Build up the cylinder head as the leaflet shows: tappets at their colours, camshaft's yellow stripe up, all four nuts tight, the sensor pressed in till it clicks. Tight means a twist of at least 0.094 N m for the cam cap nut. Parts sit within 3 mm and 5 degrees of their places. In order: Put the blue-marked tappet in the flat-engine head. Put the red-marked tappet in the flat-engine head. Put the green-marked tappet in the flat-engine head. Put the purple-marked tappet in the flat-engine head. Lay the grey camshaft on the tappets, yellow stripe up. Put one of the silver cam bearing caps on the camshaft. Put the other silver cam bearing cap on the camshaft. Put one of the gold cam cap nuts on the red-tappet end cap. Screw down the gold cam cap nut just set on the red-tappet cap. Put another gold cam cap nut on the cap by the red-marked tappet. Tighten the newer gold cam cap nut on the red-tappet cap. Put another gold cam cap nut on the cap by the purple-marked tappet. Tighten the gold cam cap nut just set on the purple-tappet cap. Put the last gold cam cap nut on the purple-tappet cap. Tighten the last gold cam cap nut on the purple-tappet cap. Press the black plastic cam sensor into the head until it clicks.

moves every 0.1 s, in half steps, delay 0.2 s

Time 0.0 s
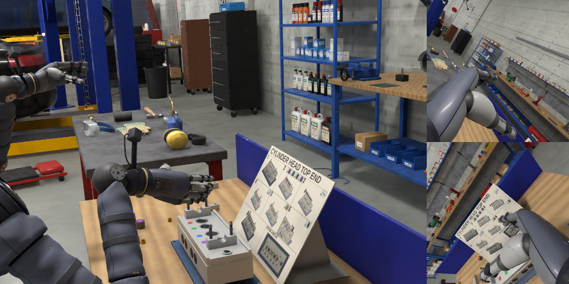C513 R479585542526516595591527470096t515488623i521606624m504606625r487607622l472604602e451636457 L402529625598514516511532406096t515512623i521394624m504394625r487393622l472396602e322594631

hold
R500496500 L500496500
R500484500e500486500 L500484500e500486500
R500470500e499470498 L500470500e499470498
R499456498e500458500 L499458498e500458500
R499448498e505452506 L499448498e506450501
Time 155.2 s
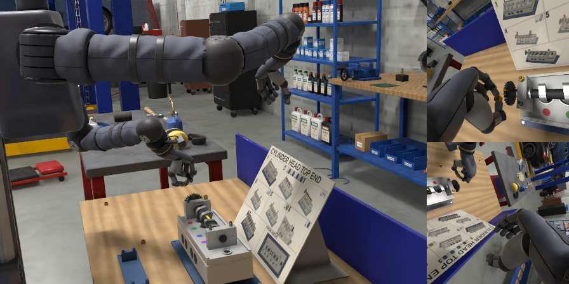C513 R540550586532592523435504576044t515517624i521576626m504576625r488577622l473578610e501515495 L473619612500600500433500426002t518466606i518443608m506455562r490457556l478458551e393583642

hold
hold
hold
L501502502t501493497i502509495
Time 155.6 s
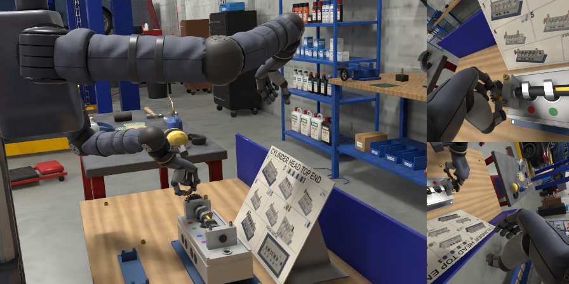C513 R540550587532592523435504576044t515517624i521576626m504576625r488577622l473578610e501515495 L474623609500600500432500427002t518466606i518443608m506455562r490457556l478458551e393584640

L501506502t501492496i502509494
L498512501t501491496i502511494
L498516501
L500516500
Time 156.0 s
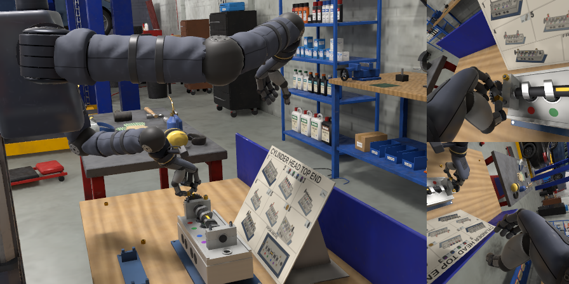C513 R540550586532592523435504576044t515517624i521576626m504576625r488577622l473578610e501515495 L474624609500600500432500427002t518466606i518443608m506455562r490457556l478458551e393584640

L500516500500508500500
L500510500500542500500e491478550
L503504500500580500500e486452592
L503502500497600500500
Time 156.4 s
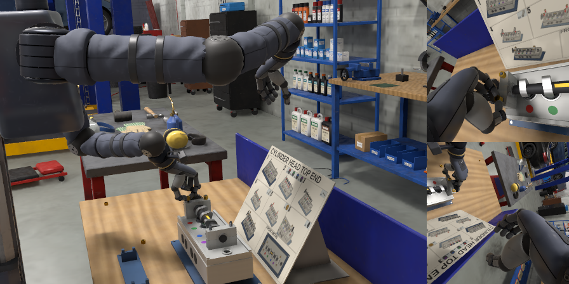C513 R540550586532592523435504576044t515517624i521576626m504576625r488577622l473578610e501515495 L474627609500600501418500443002t518466607i518443608m506455562r490457556l478458551e392582644

L503502500498606501500
L502502499498606501500
L500502497498604501500
L500502497498598501500
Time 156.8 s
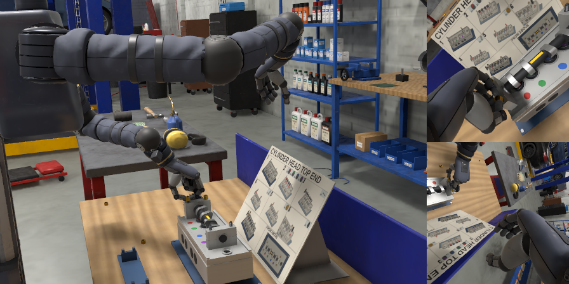C513 R540550587532592523435504576044t515517624i521576626m504576625r488577622l473578610e501515495 L475627609499600501400499506002t518467607i518443608m506455562r490457556l478458551e391568664

L498502497497592500500e558420551
L498502497497584500500
L499500498498576501500
L497500500500572500500
